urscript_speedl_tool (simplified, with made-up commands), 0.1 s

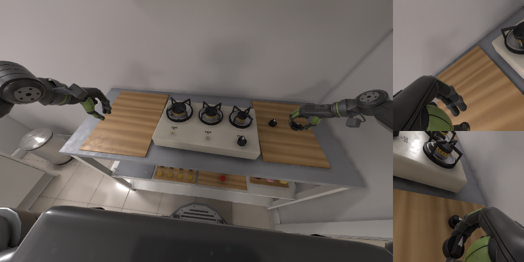R 466 474 381, -4 100 2, -75 -4 66, 28, tips 15 25 124, 24 69 125, 7 68 125, -10 42 56, -22 42 51. L -344 352 340, 0 100 0, -10 0 -100, 16, tips 15 -31 125, 23 -62 126, 6 -62 125, -10 -40 66, -21 -39 59. Base. Camera 547, 0 80 59, 100 0 0

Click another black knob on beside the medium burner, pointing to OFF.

right: speedl(in_tool([0.187, 0.135, -0.136, 0.01, -0.04, 0.60]), a=5)
right: rq_move(220)
right: set_thumb([0.007, 0.010, 0.000])
right: set_index([0.000, 0.000, 0.000])
right: set_middle([-0.009, 0.003, 0.002])
right: set_ring([0.000, 0.000, 0.000])
right: set_little([0.000, 0.000, 0.000])
left: speedl(in_tool([0.000, 0.000, 0.000, 0.00, 0.00, 0.00]), a=5)
left: rq_move(213)
left: set_thumb([0.000, 0.000, 0.000])
left: set_index([0.000, 0.000, 0.000])
left: set_middle([0.000, 0.000, 0.000])
left: set_ring([0.000, 0.000, 0.000])
left: set_little([0.000, 0.000, 0.000])
set_base([0.000, 0.000, 0.00])
